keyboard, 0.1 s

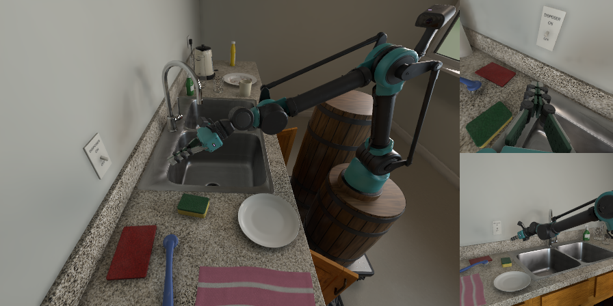R -163 449 499, -83 43 -34, -38 0 93, 0. Camera 1519, 3 64 77, 100 -4 0

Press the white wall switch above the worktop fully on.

> a15 r9 s14 k1 j2
